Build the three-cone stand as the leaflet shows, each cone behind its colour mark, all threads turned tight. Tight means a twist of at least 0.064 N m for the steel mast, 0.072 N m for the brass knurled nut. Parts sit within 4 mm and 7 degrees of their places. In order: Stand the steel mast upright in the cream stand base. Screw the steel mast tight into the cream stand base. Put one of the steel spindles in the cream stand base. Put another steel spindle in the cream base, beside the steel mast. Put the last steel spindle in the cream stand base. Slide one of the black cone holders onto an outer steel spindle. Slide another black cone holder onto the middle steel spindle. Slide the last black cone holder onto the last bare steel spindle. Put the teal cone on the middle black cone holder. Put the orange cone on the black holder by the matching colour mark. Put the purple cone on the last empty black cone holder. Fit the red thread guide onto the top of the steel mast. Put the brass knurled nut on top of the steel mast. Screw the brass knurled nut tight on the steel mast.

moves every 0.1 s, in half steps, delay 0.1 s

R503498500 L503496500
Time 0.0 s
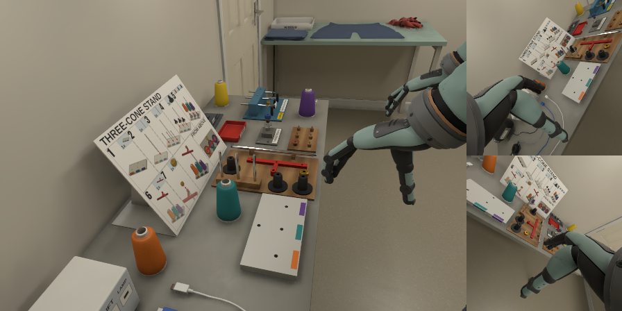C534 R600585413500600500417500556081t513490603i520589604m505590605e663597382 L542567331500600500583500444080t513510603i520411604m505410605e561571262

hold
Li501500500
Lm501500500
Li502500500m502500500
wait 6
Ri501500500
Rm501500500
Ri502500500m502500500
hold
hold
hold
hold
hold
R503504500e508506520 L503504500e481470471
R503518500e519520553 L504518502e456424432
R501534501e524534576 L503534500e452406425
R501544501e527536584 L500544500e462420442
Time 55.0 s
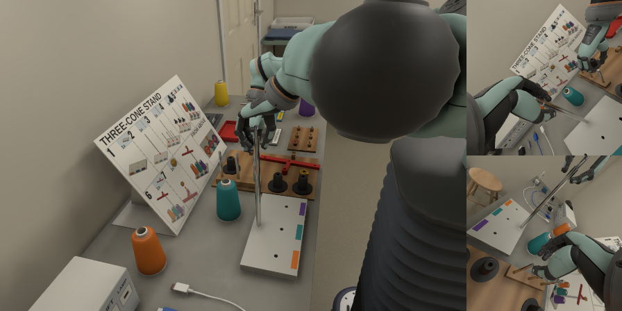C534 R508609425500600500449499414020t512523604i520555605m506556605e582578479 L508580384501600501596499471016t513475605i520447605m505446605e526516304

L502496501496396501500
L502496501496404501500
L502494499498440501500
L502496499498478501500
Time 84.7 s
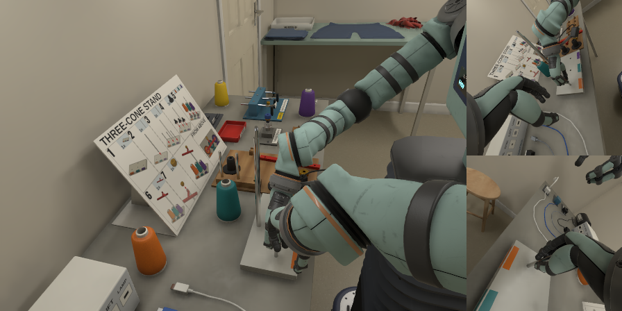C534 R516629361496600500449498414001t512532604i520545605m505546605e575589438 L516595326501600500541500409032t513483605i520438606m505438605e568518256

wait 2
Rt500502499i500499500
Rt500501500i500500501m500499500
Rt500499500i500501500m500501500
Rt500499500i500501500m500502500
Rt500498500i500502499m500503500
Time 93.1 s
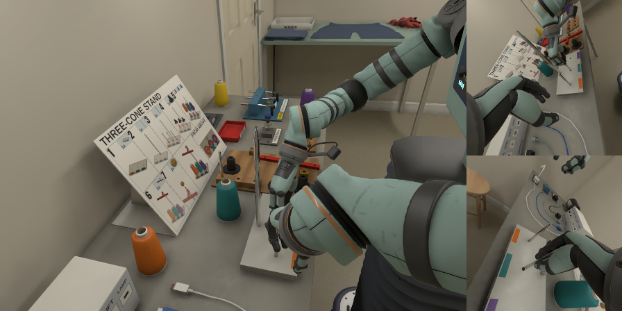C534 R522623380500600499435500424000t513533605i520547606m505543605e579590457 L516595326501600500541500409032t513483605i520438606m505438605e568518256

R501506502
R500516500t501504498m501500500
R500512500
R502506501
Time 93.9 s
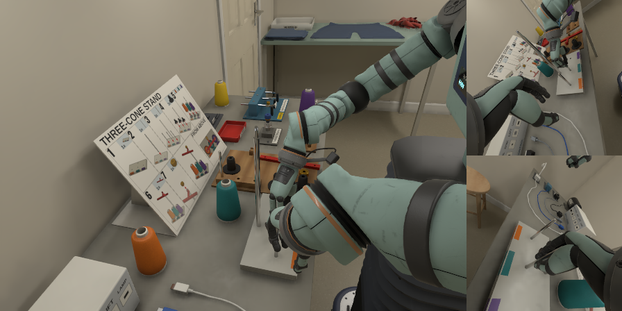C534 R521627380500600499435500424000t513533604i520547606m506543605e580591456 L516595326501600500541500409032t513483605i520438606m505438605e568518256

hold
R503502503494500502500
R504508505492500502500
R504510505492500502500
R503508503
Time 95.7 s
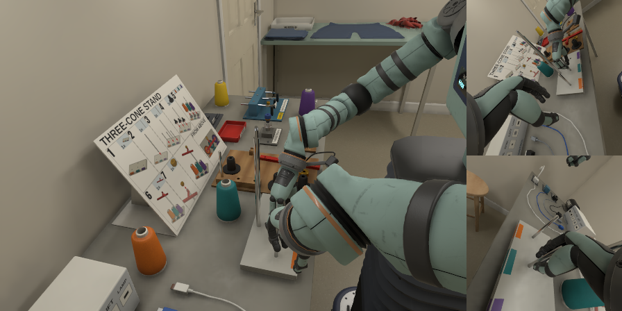C534 R521630381499600495435495424008t513529604i520551606m506547605e583593458 L516595326501600500541500409032t513483605i520438606m505438605e568518256

Ri500501500
hold
hold
R502482501
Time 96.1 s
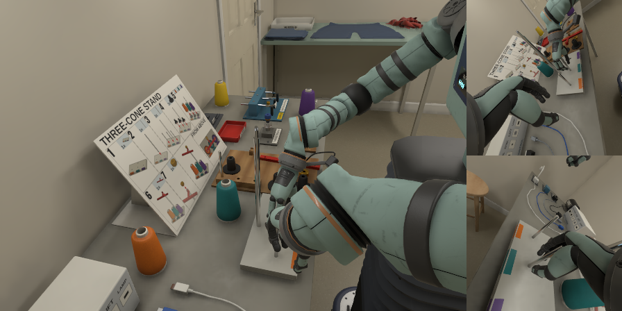C534 R521630381499600494435495424020t513524604i520556605m506556605e583593458 L516595326501600500541500409032t513483605i520438606m505438605e568518256

R502456501
R502436501
R502422501
R508422514500504500500
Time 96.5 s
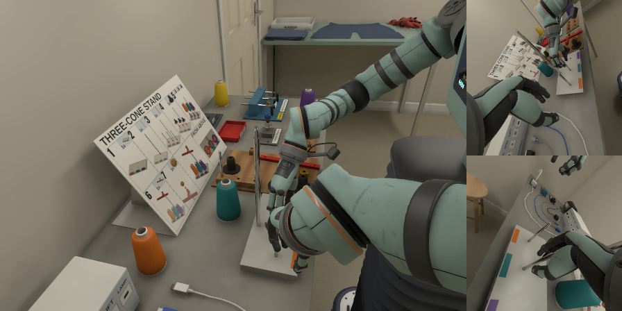C534 R521622381499600494435495424020t513523604i520556605m506556605e581591459 L516595326501600500541500409032t513483605i520438606m505438605e568518256

R517432535502508499500
R511446557504510499500
R495460579504510499500
R473474590502510499500e510480547
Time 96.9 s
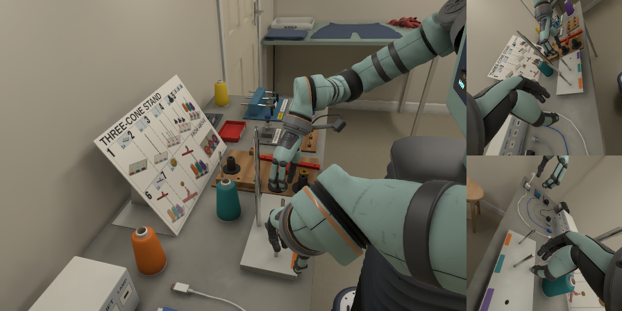C534 R523608388498600496431496428020t513523604i520556605m506556605e579585466 L516595326501600500541500409032t513483605i520438606m505438605e568518256

R452490590502508499500e508484533
R435500582502508499500
R426504575502506499500
R423508571502506499500
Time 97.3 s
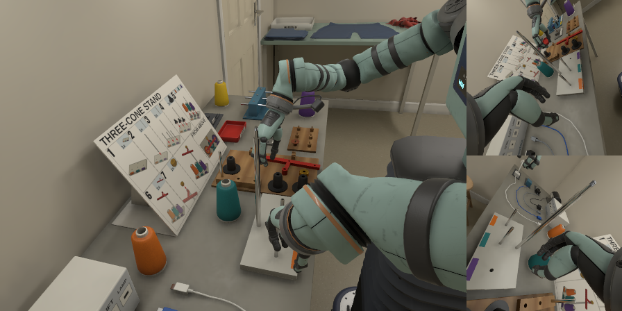C534 R513605407499600497426497432020t513523604i520556605m506556605e580581474 L516594326501600500541500409032t513483605i520438606m505438605e568518256

R423508569502506499500
R424508567502506501500
R426508566502504501500
R436506559502504501500
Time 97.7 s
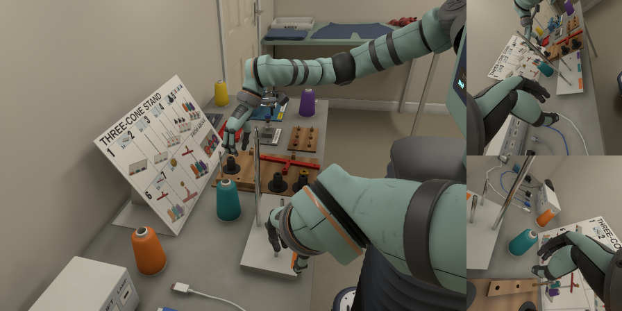C534 R496607422500600498424499435020t513523604i520556605m506556605e576575473 L516595326501600500541500409032t513483605i520438606m505438605e568518256

R451502546502504501500
R473500529
R491498513
hold
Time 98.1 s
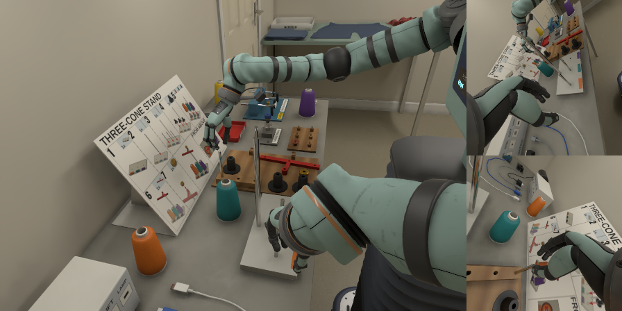C534 R484608432500600499422500437020t513523604i520556605m506556605e571571469 L516595326501600500541500409032t513483605i520438606m505438605e568518256

hold
hold
R502518499
R500538500
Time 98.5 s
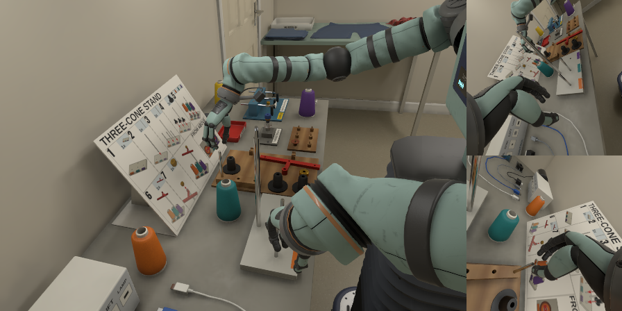C534 R484608433500600500422500437020t513523604i520556605m506556605e571571469 L516594326501600500541500409032t513483605i520438606m505438605e568518256

R500548500
R502550501
R502548501
R502544501
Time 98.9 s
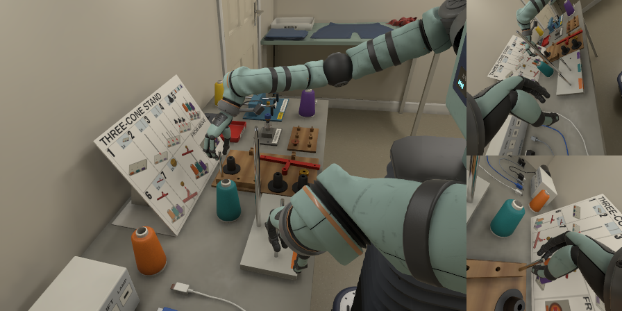C534 R484619432500600500422500437020t513523604i520556605m506556605e571574466 L516595326501600500541500409032t513483605i520438606m505438605e568518256

R502538501
R504532501
R504518501
R502502501502500501500
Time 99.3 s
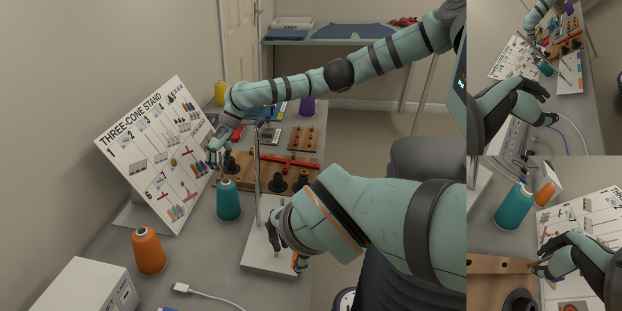C534 R484628432500600500422500437020t513523604i520556605m506556605e572577463 L516595326501600500541500409032t513483605i520438606m505438605e568518256

hold
hold
Rt500503500i500497500m500498500
Rt500505500i500495500m500495500
Rt500505500i500495500
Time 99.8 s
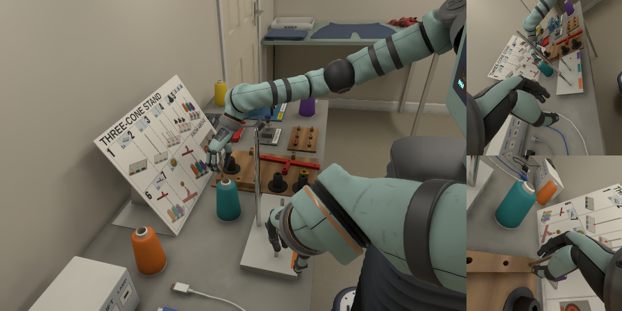C534 R484629432500600501422500437019t513524605i520555605m506556605e572578463 L516595326501600500541500409032t513483605i520438606m505438605e568518256

Rt500505500i500495500m500495500
Rt500504500i500495500m500495500
Rt500504500i500495500m500495500
Rt499504500i500494500m500495500
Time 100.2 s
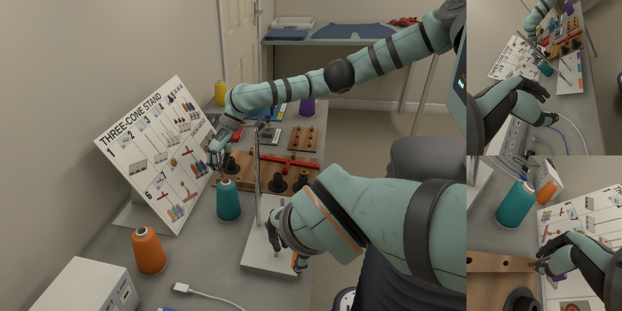C534 R484629432500600501422500437007t513529605i520549605m506550605e572578463 L516595326501600500541500409032t513483605i520438606m505438605e568518256

Rt499505500i500494500m499495500
Rt500501500i499496500m499499500
Rt501504499i499499499m499499499
R502494501t501504498i499499499
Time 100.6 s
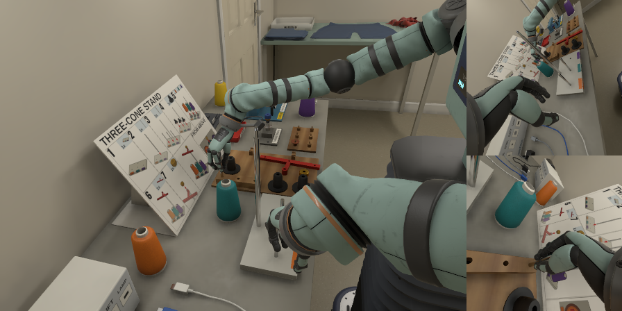C534 R484629432500600501422500437001t513532605i521544606m505546606e572578463 L516595326501600500541500409032t513483605i520438606m505438605e568518256

R502480501t501507498i499497499m500496499
R504462499
R510462497
R516472491
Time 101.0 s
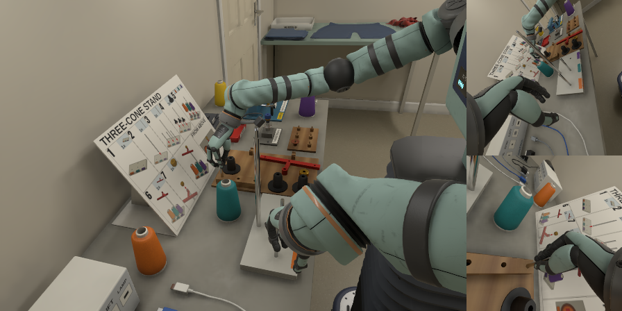C534 R484625432500600501422500437000t513532605i520542605m505545606e572577464 L516595326501600500541500409032t513483605i520438606m505438605e568518256

R531478478
R546480465
R561480452
R573480444498500499500
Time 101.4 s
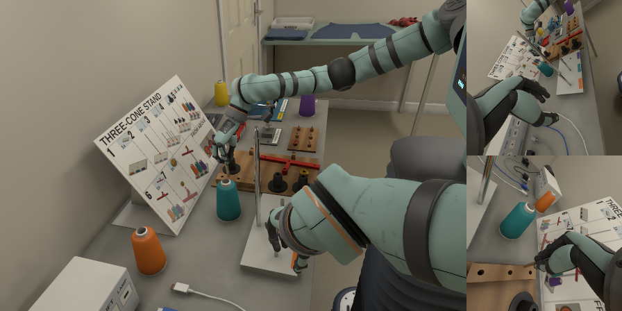C534 R490620427499600501422500437000t513532605i520542605m505545606e575579469 L516595326501600500541500409032t513483605i520438606m505438605e568518256

R578484441
R580490440
R581504442t500505499i500501500
R580516447e533538492
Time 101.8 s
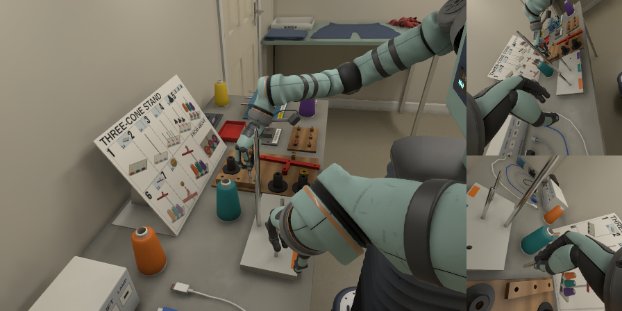C534 R506618415499600500422500437000t513532605i520542605m505545606e582584473 L516595326501600500541500409032t513483605i520438606m505438605e568518256

R574520448
R567516453
R555510460
R537506472
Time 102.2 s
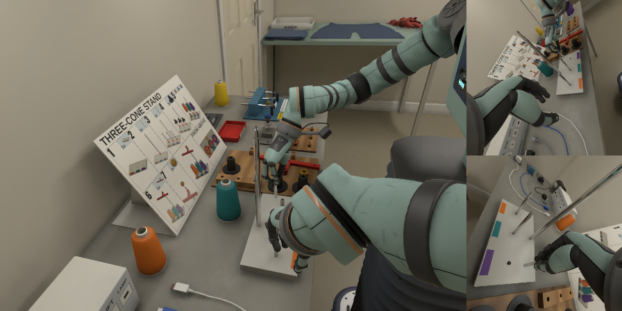C534 R522622403499600500422500437000t513532605i520542605m505545606e589592471 L516595326501600500541500409032t513483605i520438606m505438605e568518256

R521502487
hold
hold
hold
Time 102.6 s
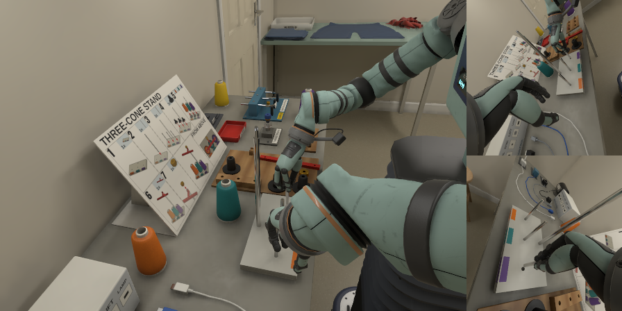C534 R527623399500600500422500437000t513532605i520542605m505545606e591594470 L516595326501600500541500409032t513483605i520438606m505438605e568518256

R501502504
R500506506
R500508508
R502508508
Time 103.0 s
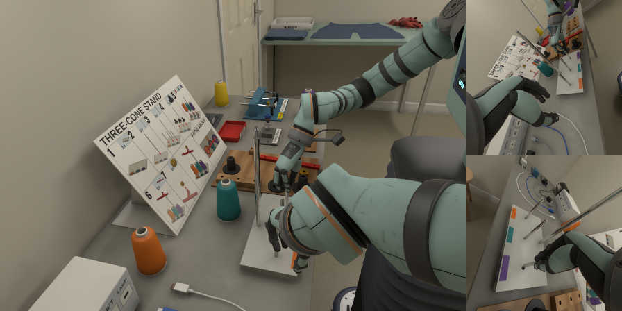C534 R527624400500600500422500437000t513532605i520542605m505545606e591594470 L516595326501600500541500409032t513483605i520438606m505438605e568518256

R501506504
R502504501
R504504499
R504504499502502501500
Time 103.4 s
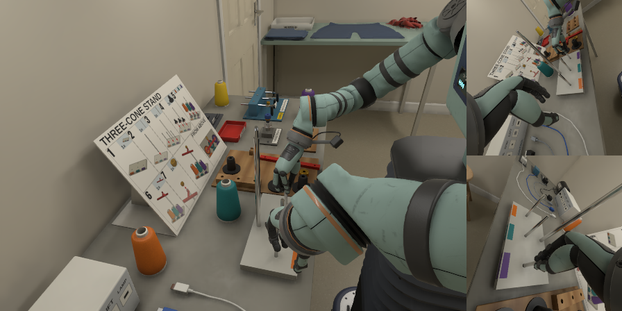C534 R526626400500600500422500437000t512532605i520542605m505545606e592594470 L516595326501600500541500409032t513483605i520438606m505438605e568518256

hold
hold
hold
R503502497506498505500
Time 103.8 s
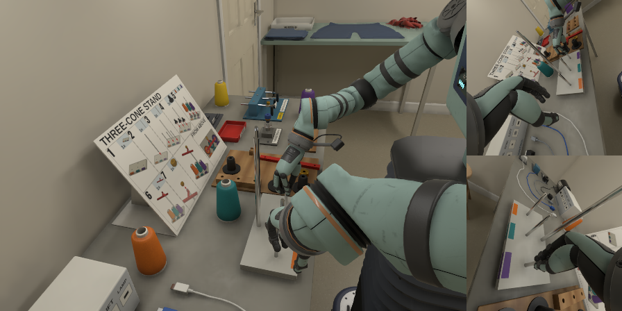C534 R527627400500600501422500438000t513532605i520542605m505545606e592595469 L516595326501600500541500409032t513483605i520438606m505438605e568518256

R505508494512498507500
R506508494511498507500t499506498m500496498
R505506496507498504500
R504502499
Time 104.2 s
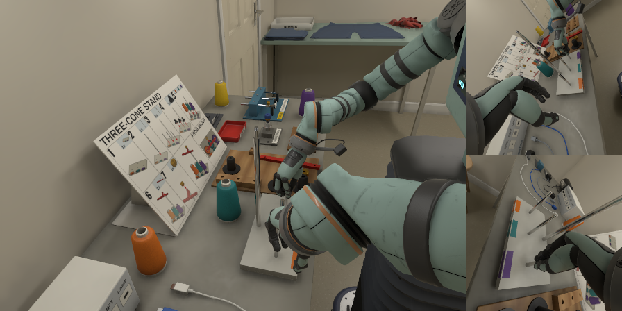C534 R527629399496600507423501437000t512532605i520542605m505545606e592596468 L516595326501600500541500409032t513483605i520438606m505438605e568518256

R502500501t501506498i500499499m500497498
hold
hold
Rt501504499m500497499
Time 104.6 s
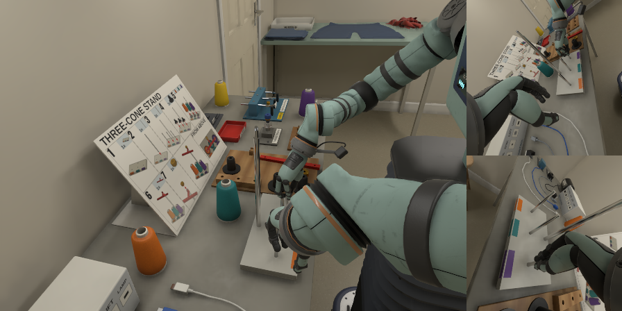C534 R527629399495599509423502437000t512532605i520541605m505546606e592596467 L516595326501600500541500409032t513483605i520438606m505438605e568518256

Rt500501500m500499500
Rt500499500i500502501m500501500
Rt500499500i500503501
Rt500499500i500504501m500502500
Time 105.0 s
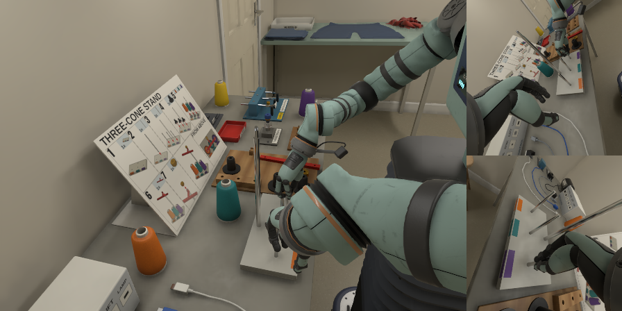C534 R527629399495599509423502437000t512531605i519540605m505546606e592596467 L516595326501600500541500409032t513483605i520438606m505438605e568518256

Rt500498500i500504501m500502500
Rt501495500i501509501m500506500
Rt501491499i500515499m500512499
Rt501487499i501520500m500514499
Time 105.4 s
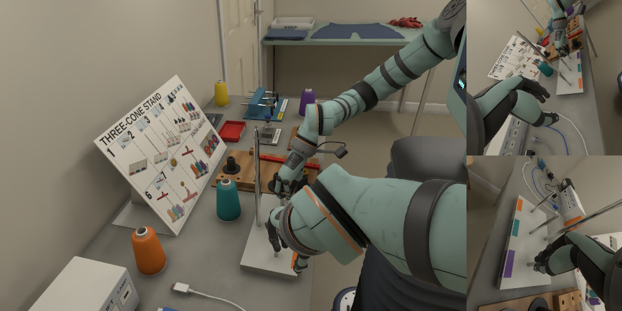C534 R527629399495599509423502437005t512529605i519542605m505549606e592596467 L516595326501600500541500409032t513483605i520438606m505438605e568518256

Rt500486500i500519499m500514500
Rt500490500m500508500
Rt500495500i500507500
hold
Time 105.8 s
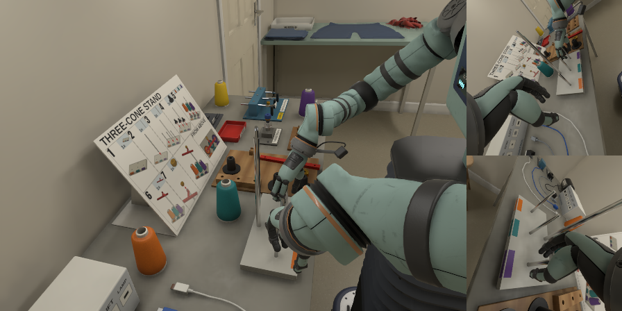C534 R527629399495599509423502437037t512515605i519563606m505565606e592596467 L516595326501600500541500409032t513483605i520438606m505438605e568518256

hold
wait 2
R502492501
R502470501
R502446501
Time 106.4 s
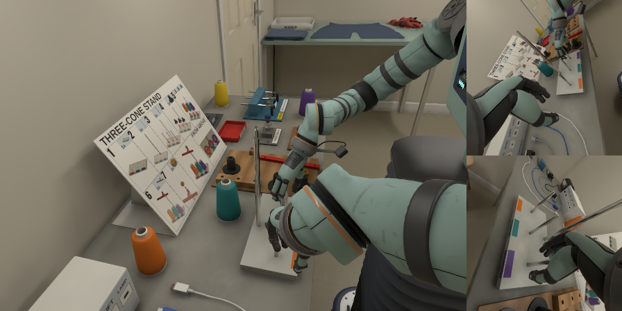C534 R527628399496599509423502437040t512513605i520566606m505566605e592596467 L516595326501600500541500409032t513483605i520438606m505438605e568518256

R502432501
R501428504500498500500
R499438517498484499500
R496458535494470495500
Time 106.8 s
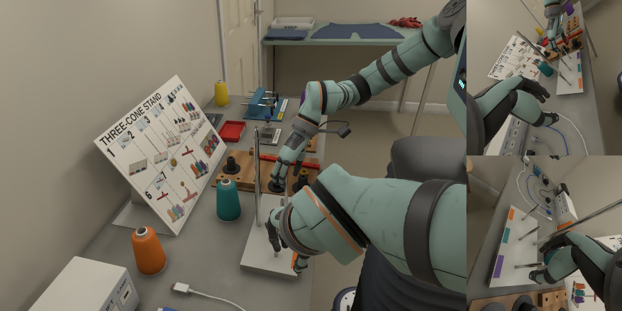C534 R527614400495600509424502435040t512513605i520566606m505566605e587591469 L516595326501600500541500409032t513483605i520438606m505438605e568518256

R493488561494466494500e513478548
R492514578492466494500e528490546
R493540580493468496500e536500535
R495556573495472497500e532506522
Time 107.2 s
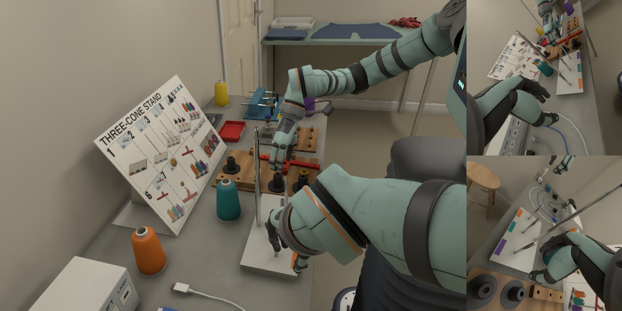C534 R525614413498600503443501418040t512513605i520566606m505566605e590586479 L516595326501600500541500409032t513483605i520438606m505438605e568518256

R498554555497480497500
R499538538499486498500
R499518519500492500500
R502504506
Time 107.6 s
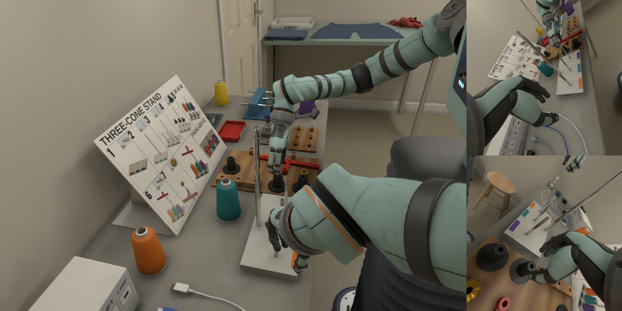C534 R524624424500600500456500410040t512513605i520566606m505566605e595587482 L516595326501600500541500409032t513483605i520438606m505438605e568518256

hold
hold
R502518501
R500536500499500498500
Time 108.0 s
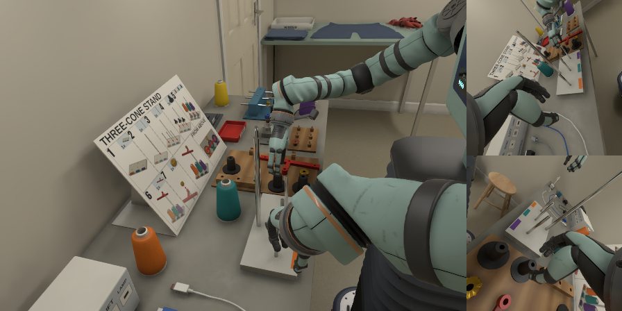C534 R524625424499600500456500410040t512513605i520566606m505566605e595588482 L516594326501600500541500409032t513483605i520438606m505438605e568518256

R500538500
R501532502
R502518501
hold
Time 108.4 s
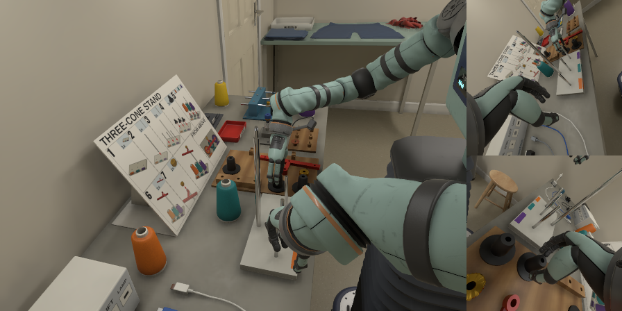C534 R524634424501600500456500410040t512513605i520566606m505566605e596591480 L516595326501600500541500409032t513483605i520438606m505438605e568518256

hold
hold
Rt500507500i500494500m500495500
hold
Rm500495500
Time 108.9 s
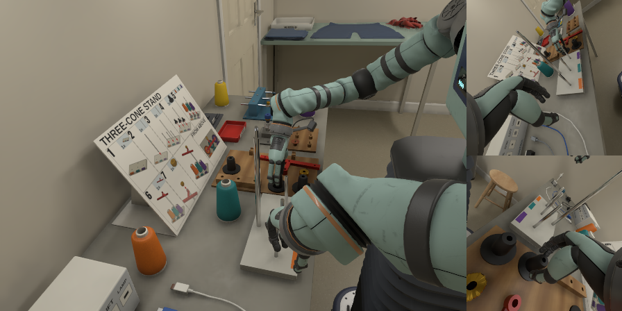C534 R524634424500600500456500410035t512516605i520563606m505564605e596591479 L516595326501600500541500409032t513483605i520438606m505438605e568518256

Rt500505500i500494500m500495500
Rt500505500i500494500m500495500
Rt500505500i500494500m500495500
Rt500505500i500494500m500495500
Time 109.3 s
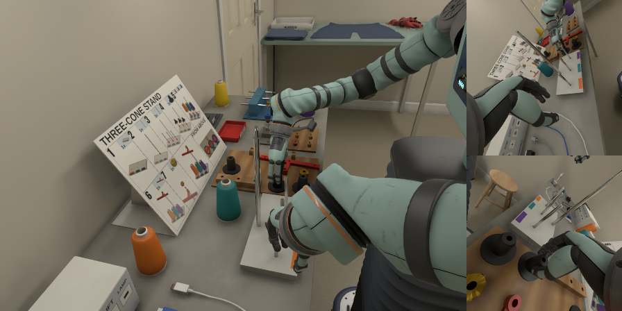C534 R524634424500600500456500410022t513522605i520557606m505558605e596591479 L516595326501600500541500409032t513483605i520438606m505438605e568518256

Rt500499500i500499500m500497500
Rt501505499i500497499m500498499
Rt501510497i500496498m500497498
Rt501514496i499494498m500496498
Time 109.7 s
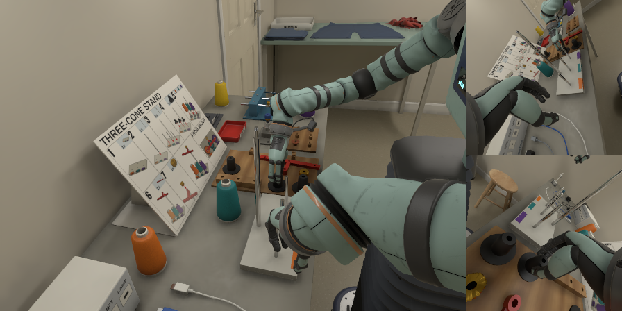C534 R524634424500600500456500410021t513522605i520555606m505556605e596591479 L516595326501600500541500409032t513483605i520438606m505438605e568518256

Rt501512496
R502484499t501512497i499493498m500494498
R499464498t501511497
R498442492
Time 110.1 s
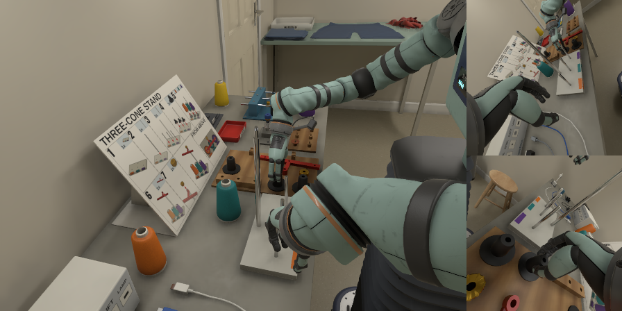C534 R524632424500600500456500410019t513524604i520554605m506556605e596591480 L516595326501600500541500409032t513483605i520438606m505438605e568518256

R495422485
R496412472
R500412458500500500500e461468495
R504418444
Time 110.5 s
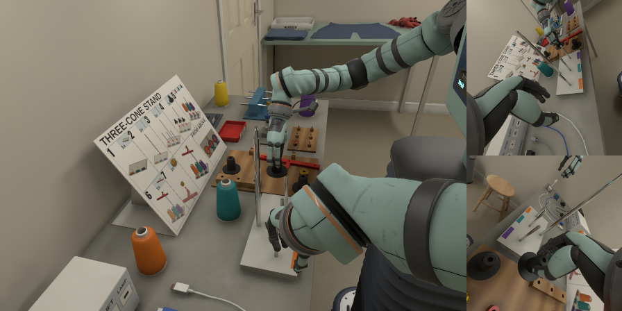C534 R523615419500600500456500410019t513524604i520554605m506556605e590584482 L516594326501600500541500409032t513483605i520438606m505438605e568518256

R508426431
R509442420
R507458412
R503472407
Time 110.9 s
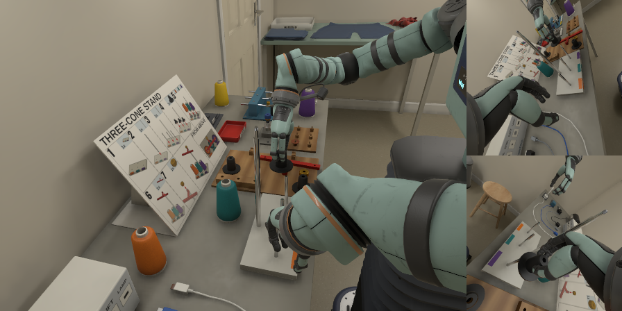C534 R524601403500600501456501410019t513524604i520554605m506556605e580577477 L516595326501600500541500409032t513483605i520438606m505438605e568518256

R496484403e456498430
R489496403e462504422
R486506404e467502418
R481514410e473500418
